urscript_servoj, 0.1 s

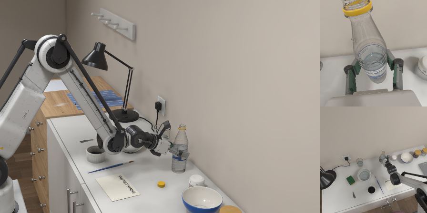R joints -3 33 149 -1 25 1, 808 37 99, 90 4 -43, 5 -100 1, 56. Torso joints 258. Camera -18 -1390 925, 41 84 -36, 91 -42 6
servoj([-0.0515, 0.5698, 2.5997, -0.0253, 0.4436, 0.0121])
rq_move(141)
set_torso([0.258])

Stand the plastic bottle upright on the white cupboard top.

servoj([-0.0441, 0.5857, 2.6229, -0.0059, 0.4410, 0.0012])
rq_move(151)
